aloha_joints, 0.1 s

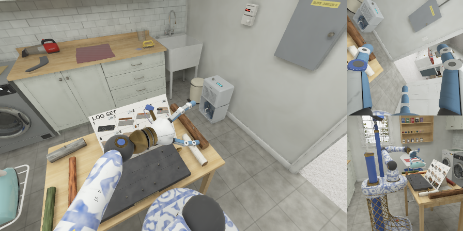R joints 73 -71 66 141 -8 42 136, 324 -101 380, 21 -94 -26, -84 -31 45, 142, tips 0 -82 147, 71 41 147, -71 41 147. Torso joints 568. Base. Head -28 44. Camera 12 113 776, 64 -34 -69, -47 -88 0
[1.266, -1.241, 1.148, 2.469, -0.142, 0.728, 2.368, 1.00, 0.000, -0.082, 0.147, 0.071, 0.041, 0.147, -0.071, 0.041, 0.147, 0.568, 0.000, 0.000, 0.000, -0.485, 0.765]

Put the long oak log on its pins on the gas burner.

[1.273, -1.097, 1.065, 2.417, -0.138, 0.735, 2.117, 1.00, 0.000, -0.082, 0.147, 0.071, 0.041, 0.147, -0.071, 0.041, 0.147, 0.568, 0.000, 0.000, 0.000, -0.485, 0.765]
